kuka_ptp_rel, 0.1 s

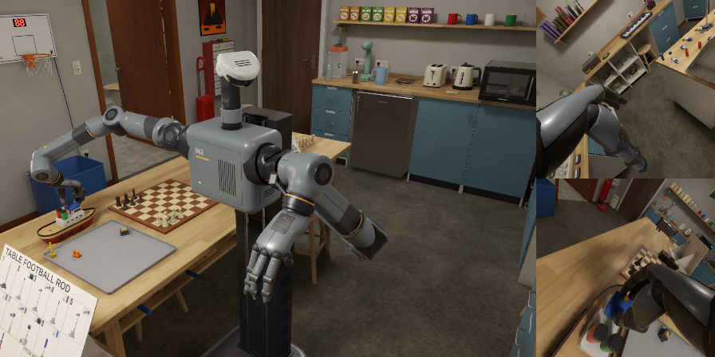R joints 27 97 -68 54 -85 88 -44, 262 -727 122, 0 -2 -100, -99 -17 1, 34, tips 16 21 124, 26 71 125, 6 71 124, -14 43 56. L joints -3 61 43 132 74 -103 20, 418 440 404, 0 0 -100, -100 0 0, 96, tips 17 13 122, 29 -106 123, 6 -107 125, -18 -107 121. Torso joints 715. Base. Camera 938 837 914, -72 -56 -42, -62 79 0

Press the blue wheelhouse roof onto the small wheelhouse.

R: PTP_REL {A1 0.05, A2 0.30, A3 0.07, A4 0.26, A5 0.03, A6 0.16, A7 0.00}
R: GRIP(18.3)
